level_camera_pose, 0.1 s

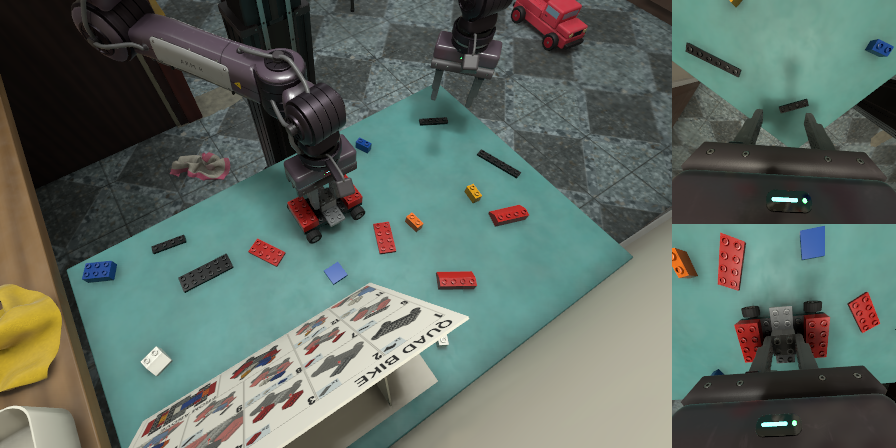R -35 584 371, 1 100 0, -86 0 -51, 30. L 224 548 587, 0 100 0, -95 0 32, 60. Base. Camera 644, -2 88 47, 100 2 0
R491646343501600500414500449030 L556637397500600500405500532060 B500500500

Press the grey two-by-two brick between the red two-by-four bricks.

R491647343500600500414500449020
